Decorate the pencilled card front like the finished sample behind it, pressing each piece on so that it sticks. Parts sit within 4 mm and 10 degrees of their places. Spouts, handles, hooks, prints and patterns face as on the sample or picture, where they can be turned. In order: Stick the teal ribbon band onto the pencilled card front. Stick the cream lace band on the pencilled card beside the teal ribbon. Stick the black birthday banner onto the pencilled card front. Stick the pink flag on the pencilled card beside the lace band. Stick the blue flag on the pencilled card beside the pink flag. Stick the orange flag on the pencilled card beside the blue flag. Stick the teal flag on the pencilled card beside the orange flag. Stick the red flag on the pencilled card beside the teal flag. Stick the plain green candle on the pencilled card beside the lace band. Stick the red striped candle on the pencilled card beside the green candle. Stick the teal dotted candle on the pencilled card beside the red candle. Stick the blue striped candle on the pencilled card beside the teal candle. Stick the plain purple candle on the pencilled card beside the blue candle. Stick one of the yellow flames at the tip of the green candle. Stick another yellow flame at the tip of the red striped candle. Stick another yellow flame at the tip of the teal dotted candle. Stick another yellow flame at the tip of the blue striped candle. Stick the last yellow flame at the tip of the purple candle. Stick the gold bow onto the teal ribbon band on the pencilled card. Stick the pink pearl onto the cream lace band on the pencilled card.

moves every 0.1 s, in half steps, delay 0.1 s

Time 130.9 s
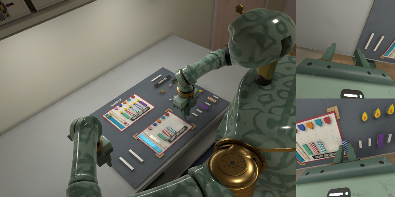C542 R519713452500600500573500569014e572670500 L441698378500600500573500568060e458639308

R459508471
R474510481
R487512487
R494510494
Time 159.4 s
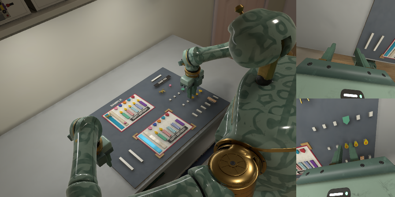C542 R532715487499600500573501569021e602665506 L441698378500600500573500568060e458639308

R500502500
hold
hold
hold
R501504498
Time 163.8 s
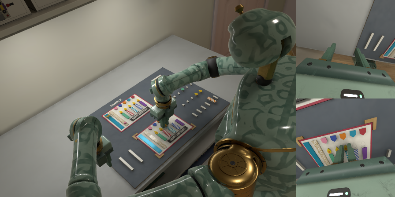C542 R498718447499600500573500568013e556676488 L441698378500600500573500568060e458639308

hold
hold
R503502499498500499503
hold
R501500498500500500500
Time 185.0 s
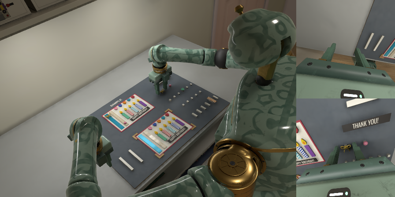C542 R496717502498600500573501568042e569673498 L441698378500600500573500568060e458639308

R500500500
hold
R501498498500500500460
R500498500500500500460
R502498501500500500466
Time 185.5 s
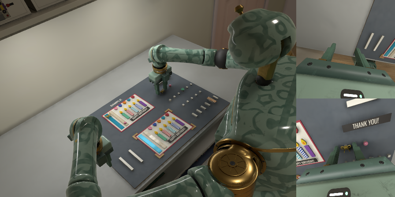C542 R496717502498600500573501568034e569673498 L441698378500600500573500568060e458639308

hold
hold
hold
hold
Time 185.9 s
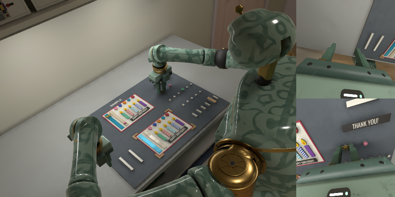C542 R496717502498600500573501568023e569673498 L441698378500600500573500568060e458639308

R500492500
R499484497
R498474492
R495468482
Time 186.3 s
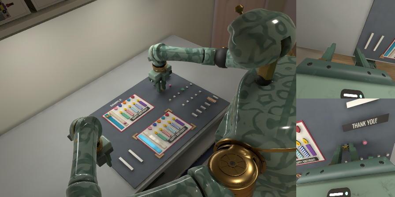C542 R496715502498600500573501568023e569672498 L441698378500600500573500568060e458639308

R487476461
R478490434
R472500411e463508476
R469502400e456510469
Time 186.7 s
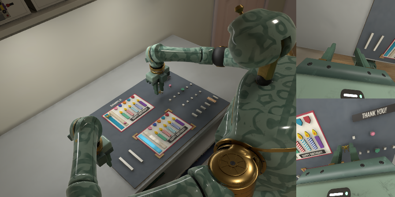C542 R492711489499600501573501568023e563670496 L441698378500600500573500568060e458639308

R467504396498500499500e452508467
R467504396e449506465
R467504396e448506459
R467502396e446504454
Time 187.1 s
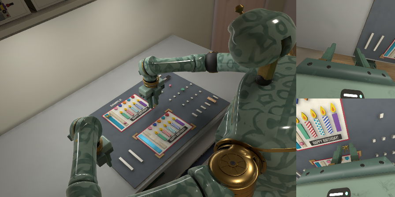C542 R485712467499600500573500568023e552672488 L441698378500600499573500568060e458639308

R468502394e447502449
R467504396e446502447
R469502404e452500445
R473502416e460500448
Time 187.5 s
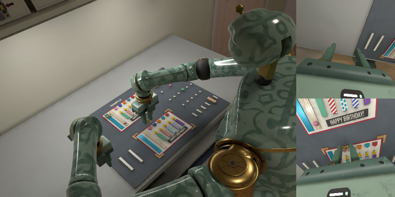C542 R478713445500600500573500568023e541672477 L441698378500600499573500568060e458639308

R479502432e469500456
R486506448e478504464
R491508466
R494510480
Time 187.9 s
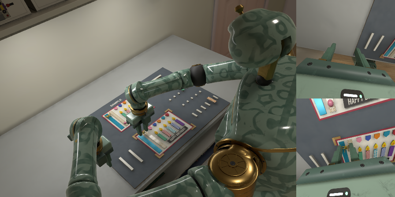C542 R474714433500600500573501568023e536672469 L441698378500600500573500568060e458639308

R498508492
R500504496
R501502498
hold
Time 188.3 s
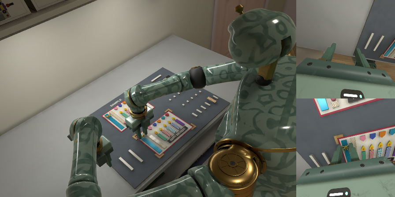C542 R473716432499600500573501568023e536673468 L441698378500600500573500568060e458639308

hold
hold
R500504500
R500510500
R500512500
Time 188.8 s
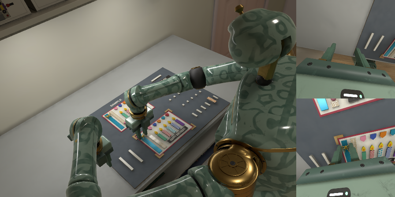C542 R473717432499600500573501568023e536673468 L441698378500600500573500568060e458639308

R500508500
R501504498
hold
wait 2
R503500499500500500512
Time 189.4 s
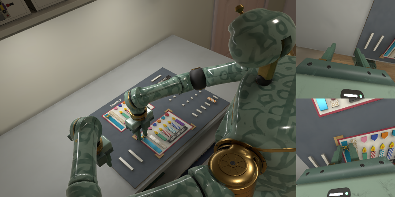C542 R473718432499600500573501568023e536674467 L441698378500600500573500568060e458639308

hold
hold
R500498500
hold
hold
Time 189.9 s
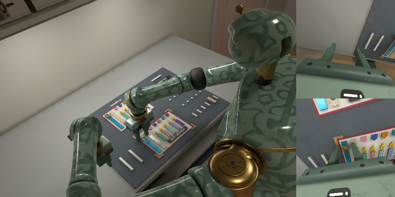C542 R473718432499600500573501568035e536674467 L441698378500600500573500568060e458639308

hold
R500492500
R501486498
R501486498
R501492498
